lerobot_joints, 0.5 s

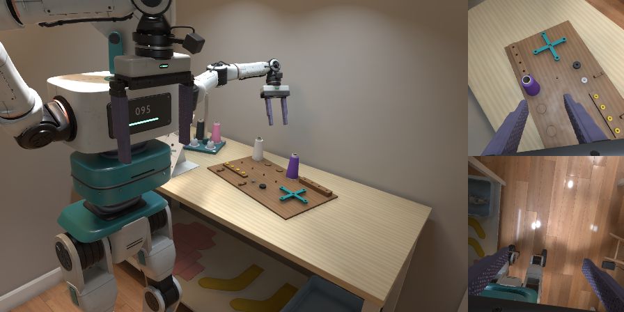R joints 150 28 -122 87 -40 97 -133, 409 -162 458, 0 0 -100, 0 -100 0, 128. L joints 79 116 -79 44 -60 100 82, 119 756 248, 41 -24 -88, -50 -87 1, 62. Torso joints 401. Base. Camera 892 -543 701, -57 73 -39, 77 64 6
{"right_j1.pos": 150.4, "right_j2.pos": 27.8, "right_j3.pos": -122.0, "right_j4.pos": 87.4, "right_j5.pos": -39.6, "right_j6.pos": 96.6, "right_j7.pos": -132.7, "right_grip.pos": 100, "left_j1.pos": 78.9, "left_j2.pos": 115.7, "left_j3.pos": -78.6, "left_j4.pos": 43.9, "left_j5.pos": -59.6, "left_j6.pos": 99.6, "left_j7.pos": 82.3, "left_grip.pos": 48, "t1.pos": 401.5, "forward.pos": 0.0, "left.pos": 0.0, "turn_left.pos": 0.0}

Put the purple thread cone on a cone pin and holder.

{"right_j1.pos": 150.4, "right_j2.pos": 27.8, "right_j3.pos": -122.0, "right_j4.pos": 87.5, "right_j5.pos": -39.6, "right_j6.pos": 96.6, "right_j7.pos": -132.7, "right_grip.pos": 100, "left_j1.pos": 85.7, "left_j2.pos": 104.9, "left_j3.pos": -97.9, "left_j4.pos": 42.8, "left_j5.pos": -52.0, "left_j6.pos": 85.0, "left_j7.pos": 84.1, "left_grip.pos": 48, "t1.pos": 401.5, "forward.pos": -0.2, "left.pos": 0.0, "turn_left.pos": 0.0}
